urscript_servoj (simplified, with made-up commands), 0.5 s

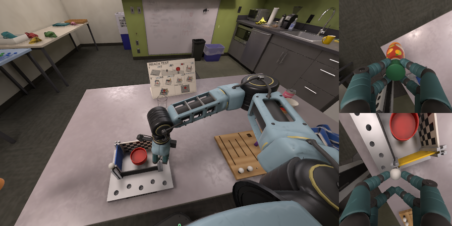R joints 91 44 -101 127 -97 81 -61, 353 -111 937, 1 0 -100, 81 -58 1, 19, tips 19 -17 130, 19 18 131, -19 5 129, -19 -7 129. L joints 112 65 -92 71 -87 110 -36, 491 471 1146, 0 0 -100, 74 -67 0, 16, tips 19 16 130, 19 -16 130, -19 -13 130, -19 12 130. Torso joints 723. Base. Camera 128 -33 1426, 64 -31 -71, -43 -90 0
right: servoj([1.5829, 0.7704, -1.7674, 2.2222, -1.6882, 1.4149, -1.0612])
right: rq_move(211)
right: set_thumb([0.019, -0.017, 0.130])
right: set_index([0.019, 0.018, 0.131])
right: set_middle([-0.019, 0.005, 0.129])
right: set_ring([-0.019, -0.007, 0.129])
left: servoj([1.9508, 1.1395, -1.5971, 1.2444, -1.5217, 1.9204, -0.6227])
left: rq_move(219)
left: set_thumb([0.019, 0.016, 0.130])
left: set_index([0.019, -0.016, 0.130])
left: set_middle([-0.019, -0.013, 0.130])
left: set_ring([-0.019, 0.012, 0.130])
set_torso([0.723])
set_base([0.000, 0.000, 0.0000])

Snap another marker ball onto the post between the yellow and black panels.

right: servoj([1.5841, 0.7781, -1.7672, 2.2265, -1.6879, 1.4154, -1.0647])
right: rq_move(245)
right: set_thumb([0.019, -0.008, 0.127])
right: set_index([0.019, 0.002, 0.125])
right: set_middle([-0.019, -0.007, 0.123])
right: set_ring([-0.019, 0.005, 0.123])
left: servoj([1.9540, 1.1390, -1.5958, 1.2450, -1.5220, 1.9241, -0.6215])
left: rq_move(254)
left: set_thumb([0.017, -0.009, 0.117])
left: set_index([0.026, 0.020, 0.105])
left: set_middle([-0.011, 0.015, 0.113])
left: set_ring([-0.011, -0.017, 0.113])
set_base([0.000, 0.000, -0.0004])
